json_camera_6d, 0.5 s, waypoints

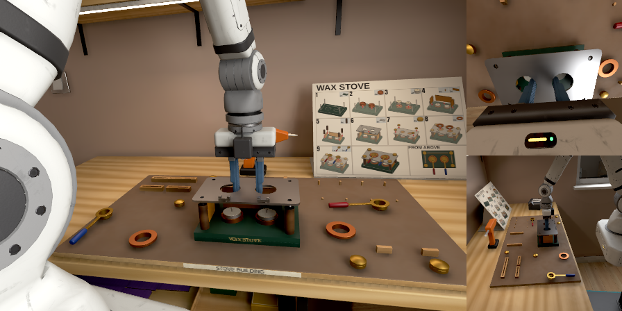R 29 66 557, 6 95 30, 98 0 -20, 35. Base. Camera 329, -6 -95 -30
{"arm": {"position": [0.029, 0.066, 0.557], "rotation": [0.189, -0.303, 0.934, 0.980, 0.003, -0.197], "gripper": 0.035}, "base": [0.000, 0.000, 0.000]}

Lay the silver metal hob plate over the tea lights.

{"arm": {"position": [0.030, 0.075, 0.560], "rotation": [0.189, -0.305, 0.933, 0.980, 0.003, -0.198], "gripper": 0.000}, "base": [0.000, 0.000, 0.000]}
